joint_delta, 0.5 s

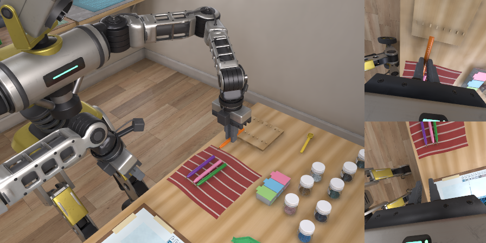R joints 85 37 -88 125 -97 69 6, 341 -21 123, 5 37 -93, 99 -14 0, 18. L joints 80 63 -92 106 82 -81 128, 420 296 49, 0 1 -100, 99 -11 0, 10. Torso joints 332. Base. Camera 828 -339 727, -54 56 -63, 77 64 -9

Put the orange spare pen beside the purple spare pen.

R502500502500503502500500 L496388481616463481721490 T498 B500500500
